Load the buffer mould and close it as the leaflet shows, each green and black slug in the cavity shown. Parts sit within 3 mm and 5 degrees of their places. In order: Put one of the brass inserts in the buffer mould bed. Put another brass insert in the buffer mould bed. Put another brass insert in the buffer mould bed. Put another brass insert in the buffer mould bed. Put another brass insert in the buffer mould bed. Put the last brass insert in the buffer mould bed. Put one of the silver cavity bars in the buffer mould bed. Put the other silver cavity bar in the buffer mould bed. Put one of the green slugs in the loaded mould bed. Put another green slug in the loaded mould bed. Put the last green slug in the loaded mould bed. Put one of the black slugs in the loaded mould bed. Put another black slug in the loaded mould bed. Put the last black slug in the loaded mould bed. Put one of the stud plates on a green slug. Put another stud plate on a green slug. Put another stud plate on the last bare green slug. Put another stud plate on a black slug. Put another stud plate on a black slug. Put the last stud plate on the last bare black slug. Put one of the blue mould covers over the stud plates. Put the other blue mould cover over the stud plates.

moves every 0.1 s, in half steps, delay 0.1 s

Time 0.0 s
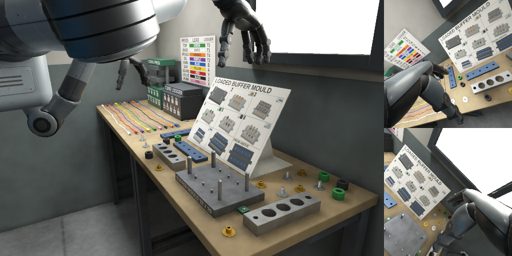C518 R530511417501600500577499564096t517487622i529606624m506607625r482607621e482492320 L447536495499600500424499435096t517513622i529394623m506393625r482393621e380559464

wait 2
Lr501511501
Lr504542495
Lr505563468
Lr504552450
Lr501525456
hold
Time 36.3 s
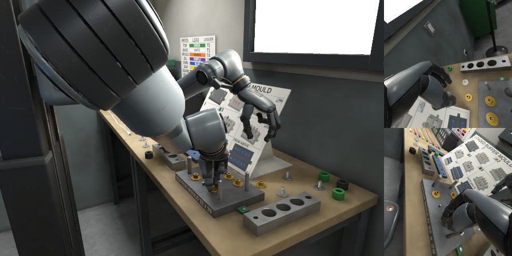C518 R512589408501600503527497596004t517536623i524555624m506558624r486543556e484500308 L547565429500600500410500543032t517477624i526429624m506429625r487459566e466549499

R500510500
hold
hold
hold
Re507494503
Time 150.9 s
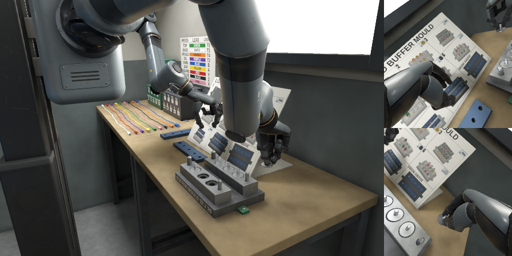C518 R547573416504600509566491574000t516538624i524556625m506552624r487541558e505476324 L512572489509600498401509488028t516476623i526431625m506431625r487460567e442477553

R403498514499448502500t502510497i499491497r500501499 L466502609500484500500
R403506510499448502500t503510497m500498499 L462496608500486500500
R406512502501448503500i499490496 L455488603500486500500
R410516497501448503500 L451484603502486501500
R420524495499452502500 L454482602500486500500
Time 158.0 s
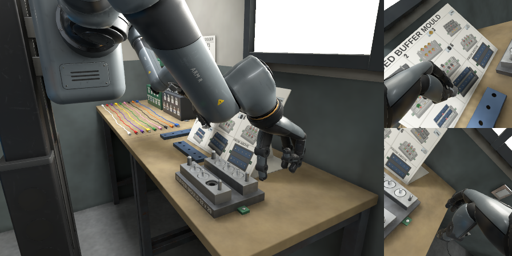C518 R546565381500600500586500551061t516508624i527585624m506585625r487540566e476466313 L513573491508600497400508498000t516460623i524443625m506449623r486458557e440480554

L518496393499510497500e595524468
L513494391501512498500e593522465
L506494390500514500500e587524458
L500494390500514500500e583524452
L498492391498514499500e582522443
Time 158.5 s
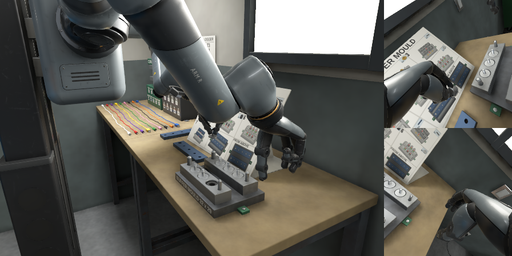C518 R546565381500600500586500551061t516508624i527585624m506585625r487540566e476466313 L517572462508600496401509509000t517460623i524443625m506449623r486457556e464486544

L494494389498514499500e575522440
L491496390500514500500e571524432
L490498392500514500500e564526429
L489500391500516500500e560522423
L490508392500516500500e553526418
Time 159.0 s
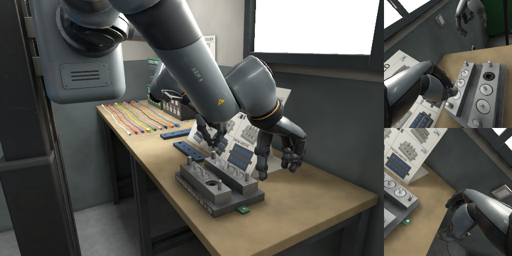C518 R546565381500600500586500551061t516508624i527585624m506585625r487540566e476466313 L515571432508600495403509523000t517460623i524443625m506449623r486457556e483492525

L489518396498514499500e544530419
L492530410498512499500
L492542430500510500500
L495540459
L498532484498502499500
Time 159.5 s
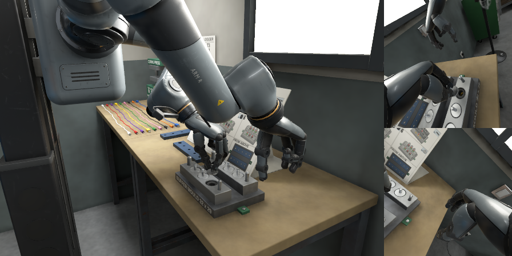C518 R546565381500600500586500551061t516508624i527585624m506585625r487540566e476466313 L513580411507600494406508532000t517460623i524443625m506449623r486457556e490502507

R499500502 L499516497
hold
hold
L500500500
hold
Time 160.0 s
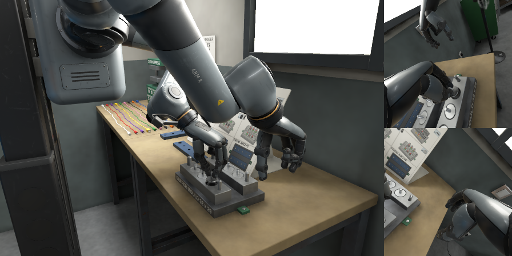C518 R546565381500600500586500551061t516508624i527585624m506585625r487540566e476466313 L513582411507600494406509532000t517460623i524443625m506449623r486457556e490503506

L499502502
L497506501
L497508501t503492497i499509497
L498508499
L500508500
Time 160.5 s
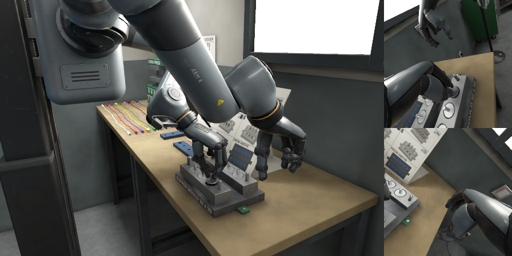C518 R546565381500600500586500551061t516508624i527585624m506585625r487540566e476466313 L512584411507600493406509532000t517460623i524443625m506449623r486457556e490505506

L500508500
hold
L500502500
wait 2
Lt502494499i499507498
L500502500t501498500i500502500
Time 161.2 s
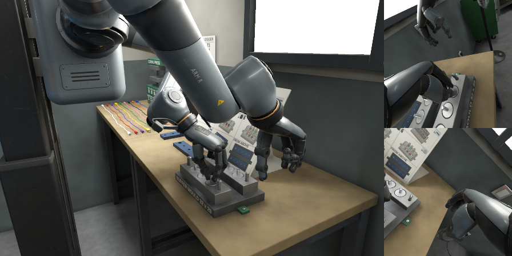C518 R546565381500600500586500551061t516508624i527585624m506585625r487540566e476466313 L512585411507600493406509532000t517461623i524443625m506449623r486457556e490505506

Lt500501500i500499500m500499500
Lm500498500
Lt500502499i500498499m500497500
L499498502t500502499i500498499m500497500
L499488502t500506500i501494500m500493501r500501502e504484500
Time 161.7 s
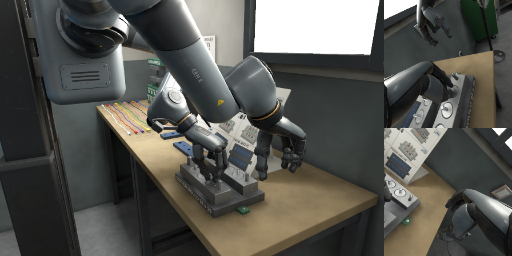C518 R546565381500600500586500551061t516508624i527585624m506585625r487540566e476466313 L512585411507600493406509532003t517463623i525441625m506447623r486457556e490506506

L499476502t500511500i501490500m500487501r500501505e506476502
L497468512500504500500t500516500i501486500m500483501r500501505e499476517
L495466528502510501500t500518500i502484500m500482501r500501505e493468538
L489472558502518501500t500519501i502483500m500480501r500501505e481454566
L485480585502526501500t500519501i502483500m500480501r500501505e465444589
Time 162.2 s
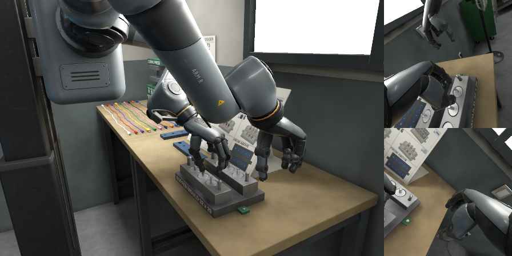C518 R546565381500600500586500551061t516508624i527585624m506585625r487540566e476466313 L511578415507600494408509537040t517481623i526424625m506426624r487459562e488497514

L480490602502530501500t500513500m500486500e448446600
L477496607502530501500e433452598
L475502607502526501500e423458592
L475506607502524501500e415460584
L474510606502524501500e410466571
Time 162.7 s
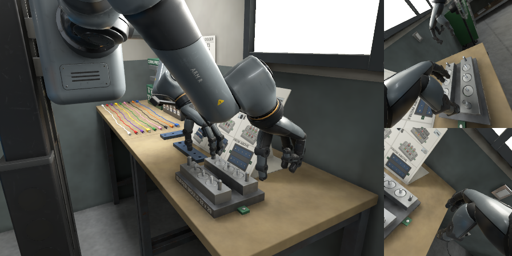C518 R546565381500600500586500551061t516508624i527585624m506585625r487540566e476466313 L505576442505600493420508559071t517497623i528409625m506409624r487459566e470485539

L474508606502522501500e406468561
L474510606502520501500e405468552
L474512606501520503500e408472540
L475512607503518503500
L477512607504516502500
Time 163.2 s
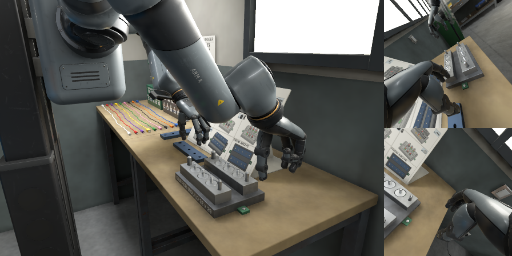C518 R546565381500600500586500551061t516508624i527585624m506585625r487540566e476466313 L498578470503600493433507574071t517497623i528409625m506409624r487459566e444477553

L477512607502514501500
L480512606502514501500
L482512607504512502500
L482510607502510501500
L484510606502510501500e450502501
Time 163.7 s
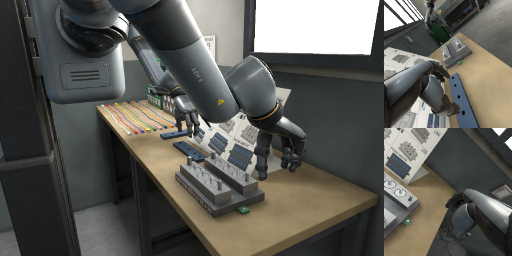C518 R545565381500600500586500551061t516508624i527585624m506585625r487540566e476466313 L492581499502600495443505582071t517497623i528409625m506409624r487459566e424475555

L484512606502508501500
L484512606504506502500
L486512607502506501500
L487516605502506501500
L486522602502506501500
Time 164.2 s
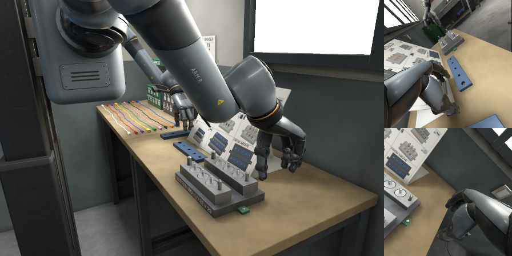C518 R545565381500600500586500551061t516508624i527585624m506585625r487540566e476466313 L488584527502600496449504586071t517497623i528409625m506409624r487459566e417476555

L489528590502506501500
L491534574502504501500
L495532548
L498526521
L500516506
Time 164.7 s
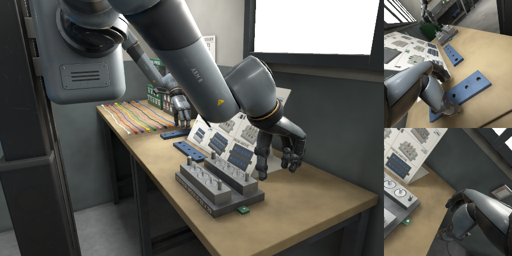C518 R546565381500600500586500551061t516508624i527585624m506585625r487540566e476466313 L485592547501600497452504588071t517497623i528409625m506409624r487459566e421481556

hold
hold
hold
L498502499t500494500i500505500m500505500
L500506500
L501508498i500505500m500505500
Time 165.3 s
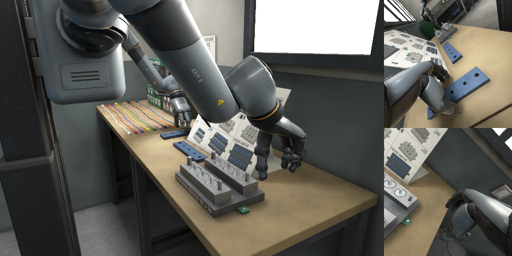C518 R546565381500600500586500551061t516508624i527585624m506585625r487540566e476466313 L485594547501600497452503588066t517495623i527412625m506412624r487459566e421482556

L500510500t500496500i500502500m500501500
L500510500t500492500i500503500m500503500r500500498
L500510500t500499500i500501500m500501500r500501500
L501510498t500502500r500500501
L500510500
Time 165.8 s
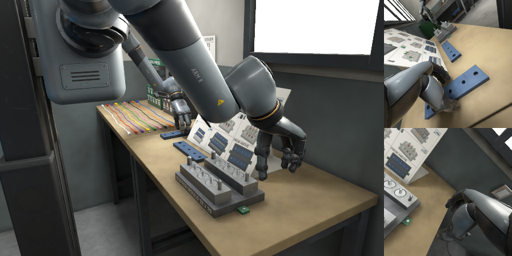C518 R546565381500600500586500551061t516508624i527585624m506585625r487540566e476466313 L485597547501600497452503588056t517488623i527416625m506416624r487460566e423483556

L500510500
L500510500
L500510500
L500510500
L500510500
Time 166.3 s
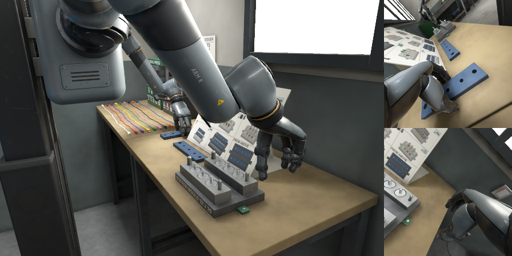C518 R546565381500600500586500551061t516508624i527585624m506585625r487540566e476466313 L485599547501600497452503588059t517491623i527416625m506415624r487459567e424485556

L500500500
hold
hold
hold
hold
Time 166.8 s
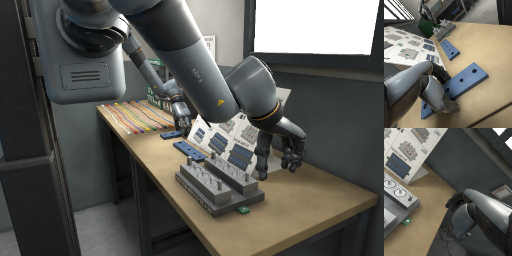C518 R546565381500600500586500551061t516508624i527585624m506585625r487540566e476466313 L485599547501600497452503588059t517491623i527416625m506415624r487459567e423485556

hold
Lt500494500i500505500m500505500
L502498501
Li500505500m500505500
L500498500t500496500i500505500m500505500
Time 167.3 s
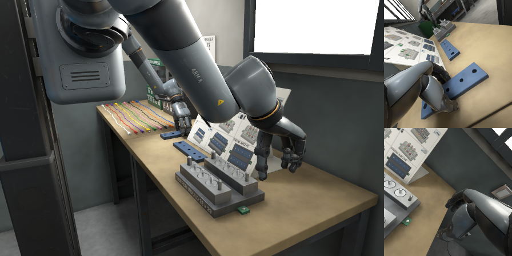C518 R546565381500600500586500551061t516508624i527585624m506585625r487540566e476466313 L485599547501600497452503588051t517487623i527420625m506419625r487459567e423485556

Lt500496500i500499500m500499500
Li500499500m500499500
Lt501491499i500505499m500505499r500500499
Lt501481496i499513498m500512497r500500497
Lt502472493i499518497m500517496
Lm500515496r500500497
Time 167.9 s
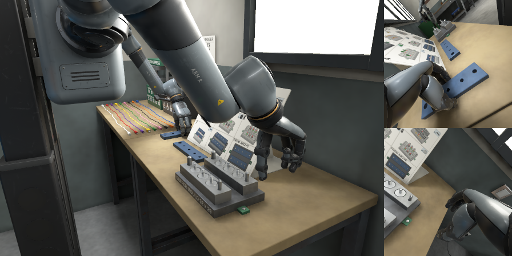C518 R546565381500600500586500551061t516508624i527585624m506585625r487540566e476466313 L485599547501600497452503588044t517482623i526422624m506422624r487459564e423485556

Lt503471493i499517497m500516496r500500497
Lr500500497
L500494500r500500497
L500486500
L500476500r500500497
L499462497500502500500
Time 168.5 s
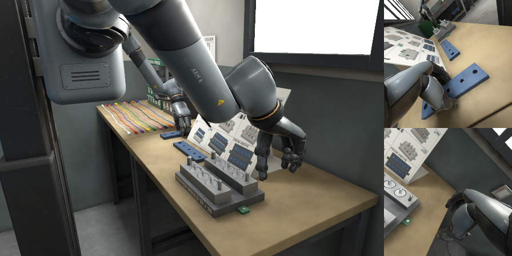C518 R546565381500600500586500551061t516508624i527585624m506585625r487540566e476466313 L485598547501600498452503588044t516483624i526423624m506422625r487459560e423484556

L489442491500508500500
L476422479500518500500t503470492r500499498
L453426463500534500500
L435444447500548500500
L428466440500554500500
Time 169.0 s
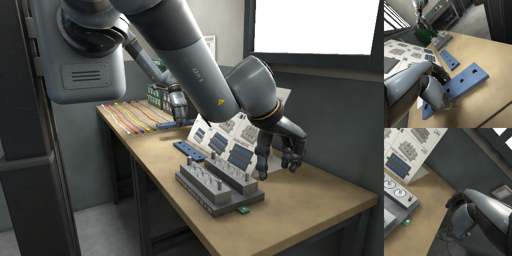C518 R546565381500600500586500551061t516508624i527585624m506585625r487540566e476466313 L478584541501600498469503595044t516483624i526423624m506423625r487458557e413475555

L433478438500558500500
L452488439499560502500
L473490439499560502500
L492490440499560502500
L502490442499560502500e560504506
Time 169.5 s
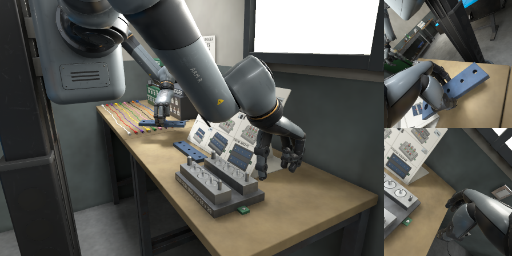C518 R546565381500600500586500552061t516508624i527585624m506585625r487540566e476466313 L465581526499600498522503597044t516483624i526423624m506423625r487458557e415474555

L508488443500560500500
L515488443500558500500
L519488443500560500500
L523488445500560500500
L525488445500558500500
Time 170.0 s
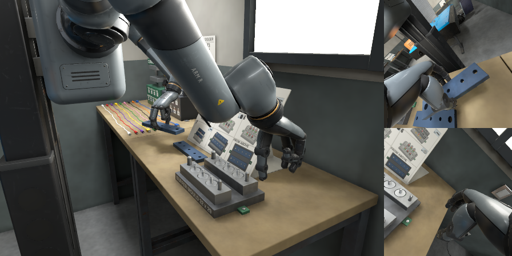C518 R546565381500600500586500551061t516508624i527585624m506585625r487540566e476466313 L469579511498600498571503570044t516483624i526423624m506423625r487458557e435476555

L527488444500558500500e592502477
L529488445500558500500e595500468
L531486446500558500500
L532486444500558500500
L534488445500558500500
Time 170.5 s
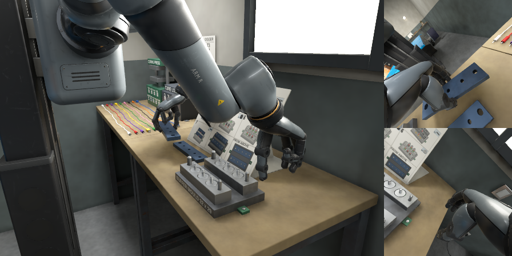C518 R546565381500600500586500551061t516508624i527585624m506585625r487540566e476466313 L477578497497600499597503523044t516483624i526423624m506423625r487458557e460478546

L535488447500558500500
L537486446500558500500
L537486446500558500500
L537488446500558500500
L537488448501558498500
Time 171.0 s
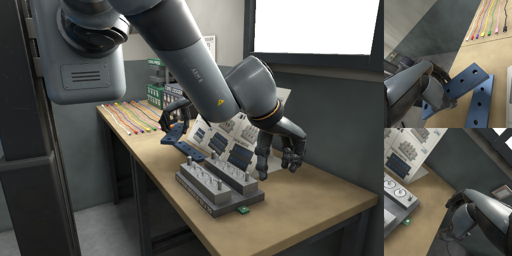C518 R546565381500600500586500551061t516508624i527585624m506585625r487540566e476466313 L487577483497600501595503469044t516483624i526423624m506423625r487458557e480479529

L539488447501558498500
L539486447500558500500
L538486449500558500500e538490425
L538488449501558498500e532488429
L538488449501558498500e526486426
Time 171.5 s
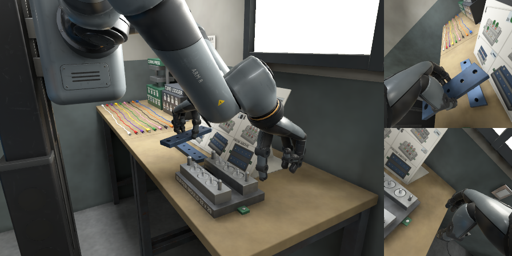C518 R546565381500600500586500551061t516508624i527585624m506585625r487540566e477466313 L498575469498600503564503424044t516483624i526423624m506423625r487458557e491478509

L537488448500558500500
L536488450500558500500
L538488451499558497500
L538488451498558499500
L538488451500558500500
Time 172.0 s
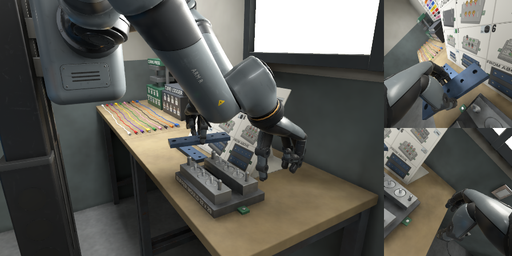C518 R546565381500600500586500551061t516508624i527585624m506585625r487540566e476466313 L508574455500600503515503401044t516483624i526423624m506423625r487458557e495475493

L536488450501558498500
L533488451501560498500
L535488452498558499500
L534490454498558499500
L532490455500558500500
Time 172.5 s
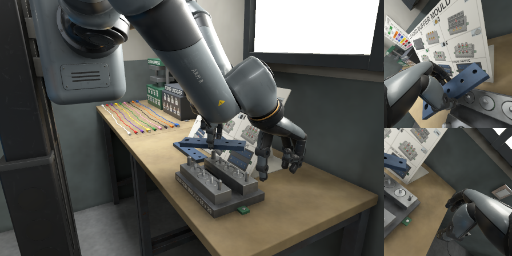C518 R546565381500600500586500551061t516508624i527585624m506585625r487540566e476466313 L519573442501600503461503408044t516483624i526423624m506423625r487458557e495471483

L529492456501558498500
L526494459499558497500
L516500466498554499500
L508502475500548500500
L502506484500534500500
